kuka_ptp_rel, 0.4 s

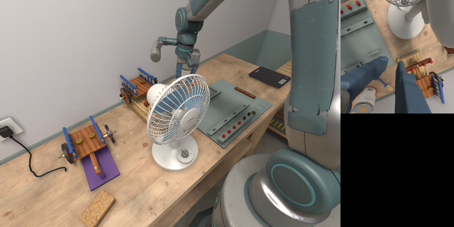R joints 23 21 107 9 49 19, 517 -174 238, 9 9 -99, 74 67 13, 24. Torso joints 273. Base. Camera 131 303 658, 49 -52 -70, -75 -66 -4

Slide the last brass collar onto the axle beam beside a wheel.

PTP_REL {A1 13.87, A2 -1.64, A3 8.47, A4 5.90, A5 -8.27, A6 -2.00}
